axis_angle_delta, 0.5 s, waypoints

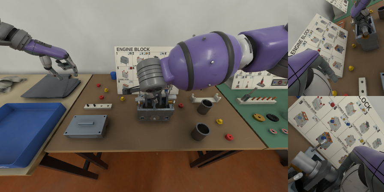R 493 -55 939, 0 -25 -97, 100 -2 1, 10, tips 13 31 124, 16 65 126, 7 45 62, -11 43 55. L 532 323 1042, -1 0 -100, -50 86 0, 24, tips 15 -20 124, 15 -74 126, 6 -44 74, -10 -40 66. Base. Head 0 45. Camera 182 0 1267, 71 0 -71, 0 -100 0

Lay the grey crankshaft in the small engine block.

right position: 0.0 0.2 -1.7; rotation: 0.24 -0.18 -0.95 4.3; gripper: 0.0; thumb: 0.5 3.4 -1.6; index: 0.6 -3.7 -1.9; ring: 0.0 0.0 0.0
left position: -0.1 0.0 0.0; gripper: 2.4; thumb: 0.0 0.1 0.0; index: 0.0 0.0 0.0; middle: 0.0 0.0 0.0; ring: 0.0 0.0 0.0
head: 0.0 -0.1
